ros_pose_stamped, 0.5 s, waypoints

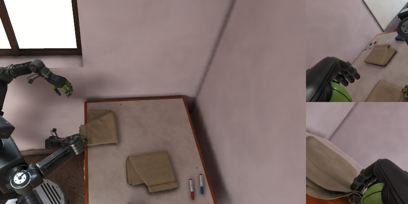R 476 -40 27, 61 -24 -76, 70 -29 66, 7, tips 16 37 123, 21 59 126, 4 60 125, -13 59 122, -29 62 111. L 460 115 381, 16 -30 -94, -46 82 -35, 55, tips 15 -12 125, 21 -81 126, 4 -82 125, -12 -82 122, -28 -84 109. Base. Camera 63 -943 1673, 48 42 -77, 76 -64 13
right_pose: {position: {x: 0.4762, y: -0.0400, z: 0.0269}, orientation: {x: 0.778, y: 0.522, z: 0.197, w: 0.289}}
right_gripper: {position: 0.0071}
right_thumb: {thumb_x: 0.0158, thumb_y: 0.0371, thumb_z: 0.1234}
right_index: {index_x: 0.0212, index_y: 0.0589, index_z: 0.1257}
right_middle: {middle_x: 0.0042, middle_y: 0.0595, middle_z: 0.1249}
right_ring: {ring_x: -0.0134, ring_y: 0.0592, ring_z: 0.1223}
right_little: {little_x: -0.0294, little_y: 0.0615, little_z: 0.1106}
left_pose: {position: {x: 0.4602, y: 0.1151, z: 0.3809}, orientation: {x: -0.247, y: 0.953, z: -0.170, w: 0.042}}
left_gripper: {position: 0.0548}
left_thumb: {thumb_x: 0.0152, thumb_y: -0.0118, thumb_z: 0.1246}
left_index: {index_x: 0.0207, index_y: -0.0812, index_z: 0.1256}
left_middle: {middle_x: 0.0040, middle_y: -0.0820, middle_z: 0.1253}
left_ring: {ring_x: -0.0124, ring_y: -0.0817, ring_z: 0.1219}
left_little: {little_x: -0.0275, little_y: -0.0839, little_z: 0.1093}
base: {forward: 0.0000, left: 0.0000, turn_left: 0.000}

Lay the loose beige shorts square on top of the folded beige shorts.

right_pose: {position: {x: 0.4619, y: -0.0336, z: 0.0270}, orientation: {x: 0.778, y: 0.522, z: 0.197, w: 0.289}}
right_gripper: {position: 0.0368}
right_thumb: {thumb_x: 0.0152, thumb_y: 0.0208, thumb_z: 0.1244}
right_index: {index_x: 0.0210, index_y: 0.0728, index_z: 0.1254}
right_middle: {middle_x: 0.0043, middle_y: 0.0729, middle_z: 0.1253}
right_ring: {ring_x: -0.0127, ring_y: 0.0725, ring_z: 0.1215}
right_little: {little_x: -0.0274, little_y: 0.0752, little_z: 0.1089}
left_pose: {position: {x: 0.4603, y: 0.1150, z: 0.3809}, orientation: {x: -0.247, y: 0.953, z: -0.170, w: 0.042}}
left_gripper: {position: 0.0546}
left_thumb: {thumb_x: 0.0151, thumb_y: -0.0111, thumb_z: 0.1247}
left_index: {index_x: 0.0207, index_y: -0.0811, index_z: 0.1256}
left_middle: {middle_x: 0.0041, middle_y: -0.0813, middle_z: 0.1250}
left_little: {little_x: -0.0273, little_y: -0.0843, little_z: 0.1092}
base: {forward: 0.0003, left: -0.0001, turn_left: 0.000}
